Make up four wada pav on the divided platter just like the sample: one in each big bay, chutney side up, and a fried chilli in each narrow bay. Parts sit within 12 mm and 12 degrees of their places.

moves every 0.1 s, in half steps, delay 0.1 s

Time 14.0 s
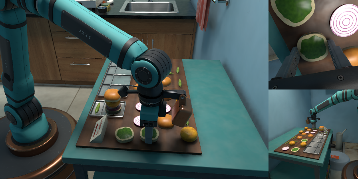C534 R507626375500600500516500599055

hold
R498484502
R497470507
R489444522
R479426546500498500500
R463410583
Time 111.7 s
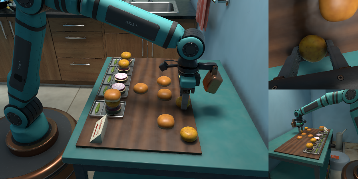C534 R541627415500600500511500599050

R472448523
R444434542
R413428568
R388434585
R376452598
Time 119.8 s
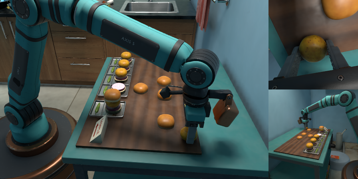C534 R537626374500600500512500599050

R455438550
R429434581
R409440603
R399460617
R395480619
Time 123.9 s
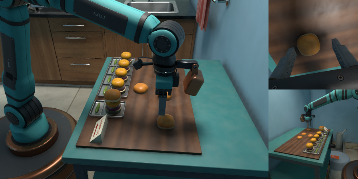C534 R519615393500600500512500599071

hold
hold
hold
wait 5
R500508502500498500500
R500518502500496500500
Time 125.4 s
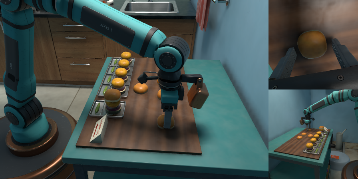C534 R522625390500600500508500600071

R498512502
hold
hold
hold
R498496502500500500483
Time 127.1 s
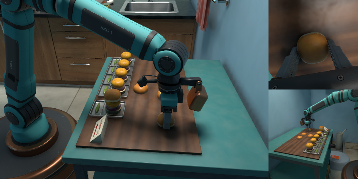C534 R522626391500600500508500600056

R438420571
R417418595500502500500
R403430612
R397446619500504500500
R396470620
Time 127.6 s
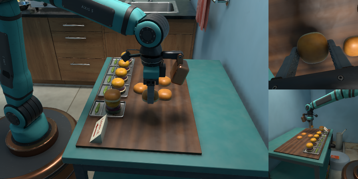C534 R507611407501600500509500600056

R396486618500504502500
R397504617
R401514613
R414522598502502500500
R434524576
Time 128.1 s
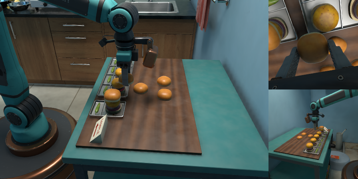C534 R486610432500600499511501599056

R461520545
R480514520
hold
hold
hold
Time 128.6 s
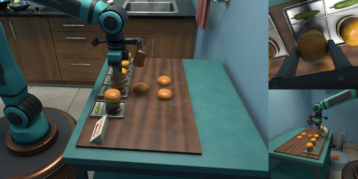C534 R479613440500600500512500599056

hold
hold
R498498500500500500515
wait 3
R498490502
R498480502
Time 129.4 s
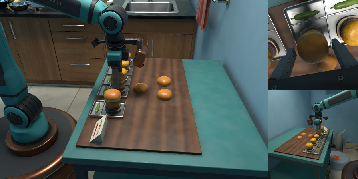C534 R479613440500600500512500599071

R506468499
R520462496500502500500
R553466490500504500500
R594478481500506500500
R632496473500508500500
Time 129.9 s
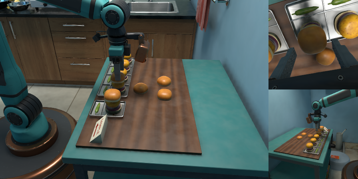C534 R482608439500600500513500599071

R655514469500510500500
R659530468500512500500
R655546469500510500500
R630552474500508498500
R592548482500506498500
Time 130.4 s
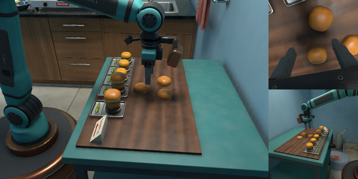C534 R513611433499600500520500598071

R551534489
hold
R506506499
hold
hold
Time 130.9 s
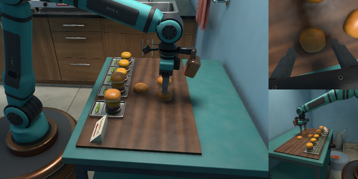C534 R526618430500600500522500598071

R498508500500498500500
R498518500
R498532500500496500500
R498540500500496500500
R498538500
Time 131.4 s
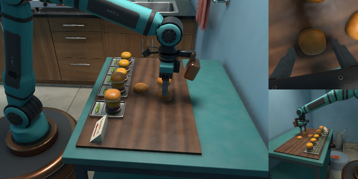C534 R526622430500600500521500598071

R498534500500498500500
R498522500
R498512500
hold
hold
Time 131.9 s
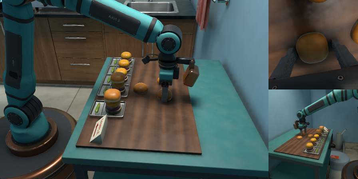C534 R526628430500600500519500598071

R498498500500500500483
hold
hold
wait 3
R498486502
R495472503
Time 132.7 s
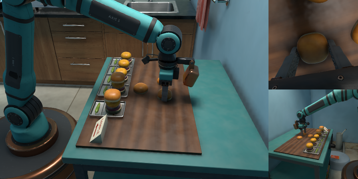C534 R526628430500600500519500598056

R480448514500498498500
R461430528
R428416551500496500500
R401412570500494500500
R381420581500492500500
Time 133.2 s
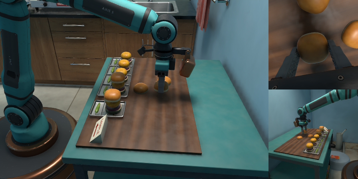C534 R520618434500600500518500598056

R373434587500492500500
R372460588500492500500
R374488588500492502500
R386514580500492502500
R402528567
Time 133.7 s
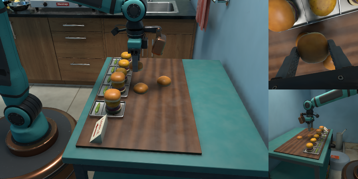C534 R495606452501600499513500599056

R435534546
R462530524502498500500
R485522510
R494512503
hold
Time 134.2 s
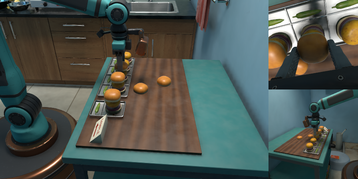C534 R482612461500600500510500600056

R498500500
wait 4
R498498498
hold
hold
hold
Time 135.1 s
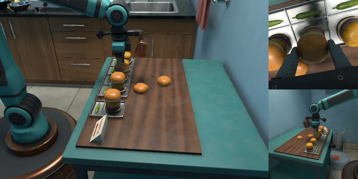C534 R481613461500600500510500600056

R498498500500500500515
hold
R498496500
hold
R498494500
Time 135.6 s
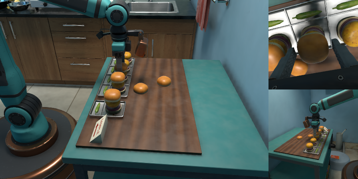C534 R481613461500600500510500600071

R498486500
R500472498500502500500
R509454491500508500500
R522442480500520500500
R548448457500544500500
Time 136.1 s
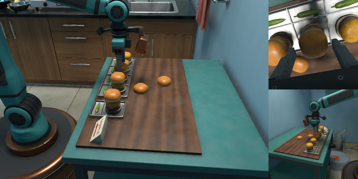C534 R482608460500600500512500599071

R572468434500566500500
R590506418500580500500
R591540416500582500500
R571564434498564501500
R545570455498542501500
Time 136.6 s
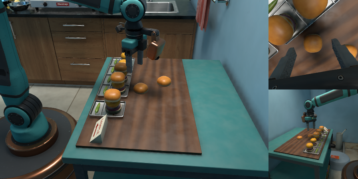C534 R498607446500600501558500582071

R520562480499520498500
R506546492499508498500
R499526499
hold
hold
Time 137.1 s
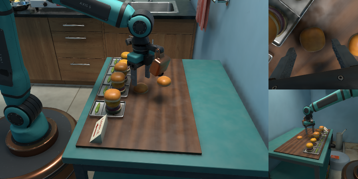C534 R502618442500600500568500573071

hold
R499508501500498500500
R500520500500496500500
R500534500500492500500
R499540499500492500500
R497538500
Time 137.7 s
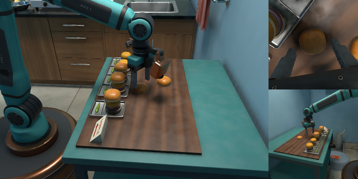C534 R502621442500600500567500575071

R497532500
R498522501
R498512501
hold
hold
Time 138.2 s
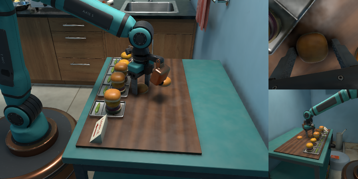C534 R502628442500600500565500576071

R497498500500500500483
hold
hold
hold
R500498500
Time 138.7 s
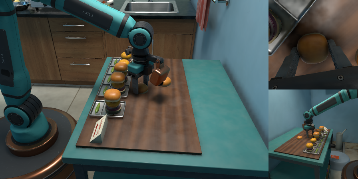C534 R502628442500600500565500576056

R500498500499500498497
hold
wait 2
R498484501
R498468501
R498442501
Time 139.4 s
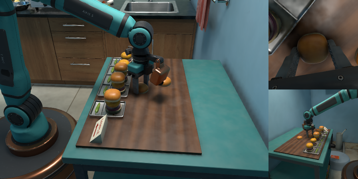C534 R502627442500600499565500576056

R497420503
R492406512502494499500
R483402530501486502500
R467410567501470502500
R452424603500454500500
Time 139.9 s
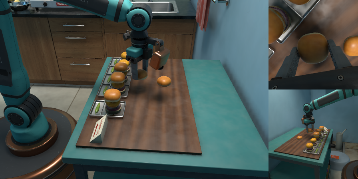C534 R501611445500600500561500579056

R438450632500442500500
R430476645500436500500
R432504644501436502500
R438522632503442501500
R453536599502456499500
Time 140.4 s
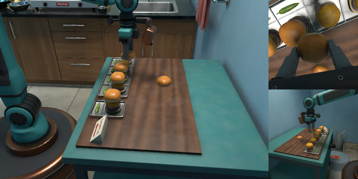C534 R488603472500600499523501597056

R469544563502472500500
R484544530502486500500
R493538511
R496526502
R498514500
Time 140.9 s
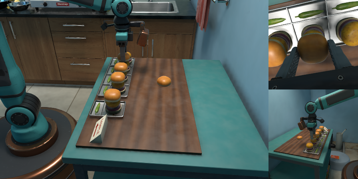C534 R483612483500600500506500600056

hold
hold
hold
R498498500500500500515
hold
R498496500
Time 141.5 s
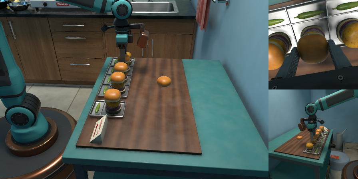C534 R483613483500600500507500600062

hold
hold
R498486498
R498474498
R502458496500502500500
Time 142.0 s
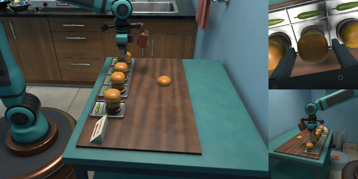C534 R483613483500600500506500600071

R511452491500506500500
R540456475500520500500
R571468457500536500500
R602486437500550500500
R620502426500560500500
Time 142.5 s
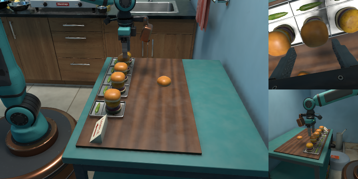C534 R489604480500600500516500599071

R631522419500564500500
R632542417500566500500
R627556421500564500500
R615562427497558499500
R587554446497544500500
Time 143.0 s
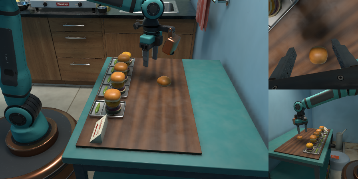C534 R516610464499600501558500581071

R557542465499528498500
R526522483499514499500
R508508494
hold
hold
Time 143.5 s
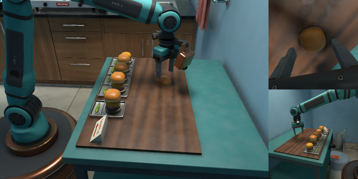C534 R528618456499600500574500567071

hold
R497508500500498500500
R497520500501496499500
R497534500
R499540499500494500500
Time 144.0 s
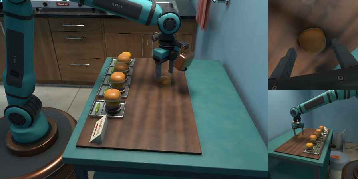C534 R528620456500600500573500568071

R499540499
R499534499
R497522500
R497510500
hold
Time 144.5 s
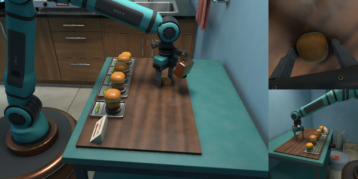C534 R528628456500600500572500570071

hold
R500498500501500499483
hold
hold
R497498500
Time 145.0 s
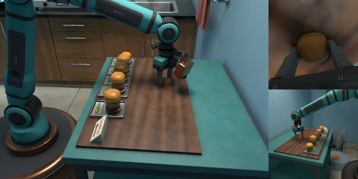C534 R528628456500600500572500570057

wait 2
R497484500
R494468503
R485442516500494500500
R468422536500486500500
R443404567499472499500
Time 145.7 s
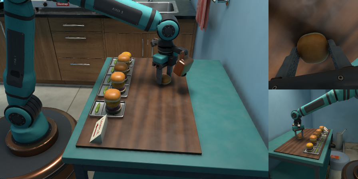C534 R527624456500600500571500570056

R418396593499460499500
R399398612500452500500
R395410618500450500500
R393442620501450502500
R394476620501450502500
